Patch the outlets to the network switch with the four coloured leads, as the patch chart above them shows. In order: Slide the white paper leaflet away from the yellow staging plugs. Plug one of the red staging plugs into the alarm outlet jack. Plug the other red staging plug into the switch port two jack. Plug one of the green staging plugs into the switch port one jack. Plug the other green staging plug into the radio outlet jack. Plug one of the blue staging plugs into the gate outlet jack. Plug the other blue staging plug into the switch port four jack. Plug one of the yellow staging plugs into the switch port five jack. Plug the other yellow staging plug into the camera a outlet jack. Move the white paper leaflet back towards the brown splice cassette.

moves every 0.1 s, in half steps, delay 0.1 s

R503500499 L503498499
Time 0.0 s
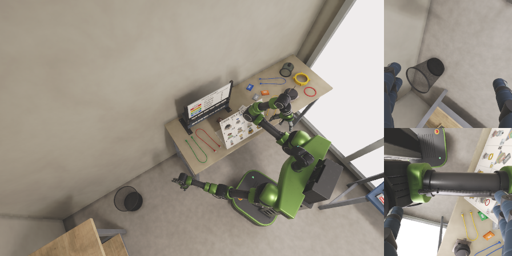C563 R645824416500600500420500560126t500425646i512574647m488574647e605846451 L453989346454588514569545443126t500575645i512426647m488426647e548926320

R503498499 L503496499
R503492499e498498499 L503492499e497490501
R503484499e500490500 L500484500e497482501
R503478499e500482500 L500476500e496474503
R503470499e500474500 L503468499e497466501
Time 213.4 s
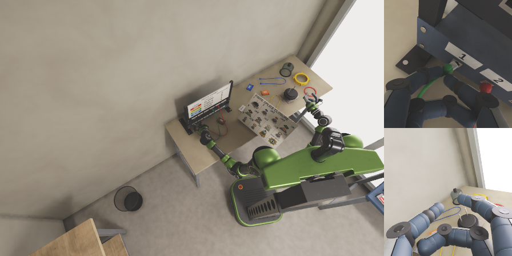C563 R711828478513516598596524484000t500486647i512522647m488478598e703884360 L499908457452568555555474580000t500502646i512484648m488520598e576881350

hold
Li500515493
Lt500494498i500512495
Lt500493497i500510496
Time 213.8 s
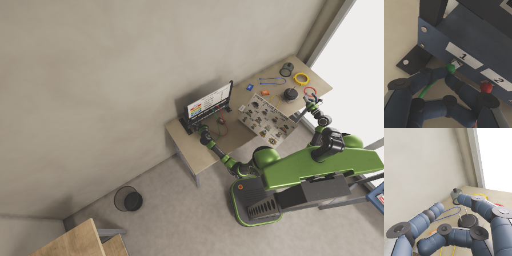C563 R711828477513515598596524484000t500486647i512522647m488478598e703884360 L499908457452568555555474580000t500504647i512490645m488520599e576881350

hold
hold
hold
hold
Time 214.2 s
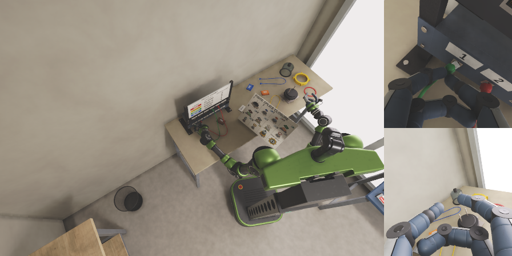C563 R711828478513515598596524484000t500486647i512522647m488478598e703884360 L499908457452568555555474580000t500504646i512490645m488520599e576881350

L502498501495496497500
L504496502489490495500
L504492502486486493500
L504492502486484493500
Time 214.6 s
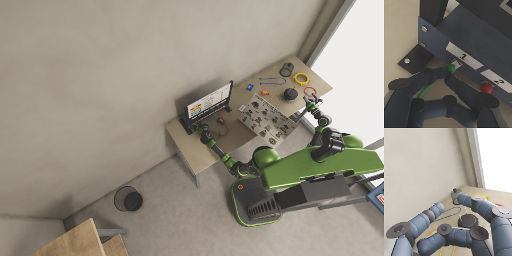C563 R711828477513515598596524484000t500486647i512522647m488478598e703884360 L499908457451571551551476583000t500504646i512490645m488520599e576881351

L503490504486484493500
L503492504487484494500
L503492504487484494500
L503492504487486494500
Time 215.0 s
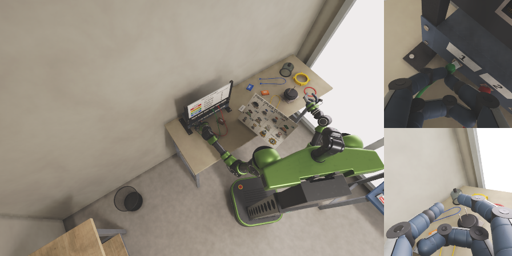C563 R711828478513516598596524484000t500486647i512522647m488478598e703884360 L499907457450577539542482589000t500503646i512490645m488520599e575881354

L501494503491490496500
hold
L501498498
hold
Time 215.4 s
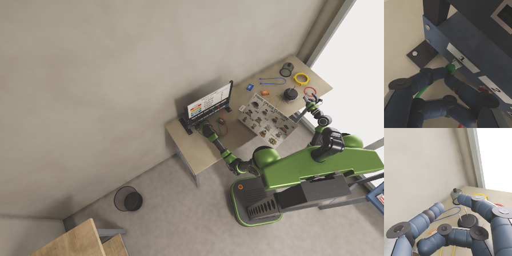C563 R711828478513516598596524484000t500486647i512522647m488478598e703884360 L500906458450580533536485592000t500503646i512490645m488520599e574880357

hold
L499500497503498504500
L497500496503494508500
L498500499503488508500
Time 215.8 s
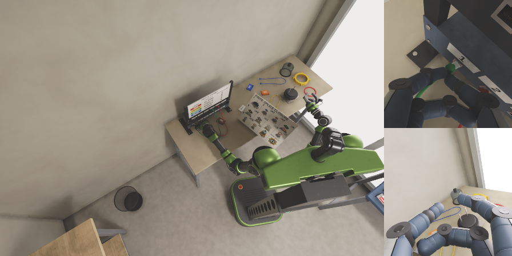C563 R711828478513516598596524484000t500486647i512522647m488478598e703884360 L500906458449580533536485592000t500503646i512490645m488520599e574880356

L501500503500484504500
L502498505501486503500i500511495
L499498506502490501500
hold
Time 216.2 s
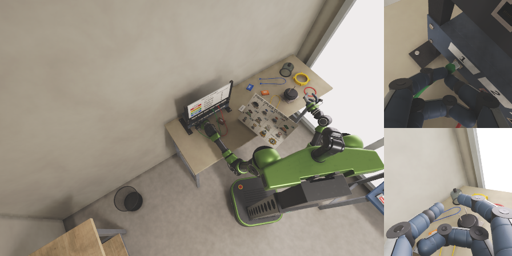C563 R711828478513516598596524484000t500486647i512522647m488478598e703884360 L500907458445578529529486594000t500503646i512491645m488520599e576880356

hold
L497500501500498500500
hold
hold
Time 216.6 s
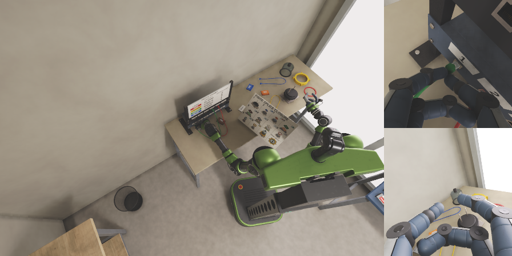C563 R711828477513515598596524484000t500486647i512522647m488478598e703884360 L500907458444578528527485595000t500503646i512491645m488520599e576880356

hold
L496500503
L496500505
L496500509
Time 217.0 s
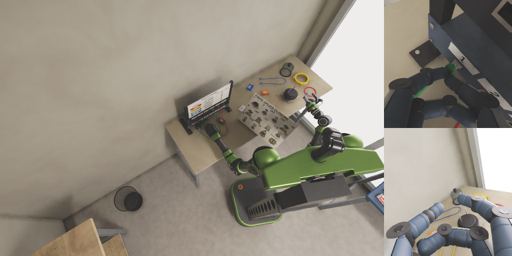C563 R711828477513515598596524484000t500486647i512522647m488478598e703884360 L500907458444578528527485595000t500503646i512490645m488520599e576880356

L497500510
hold
L498500508
Li500514494
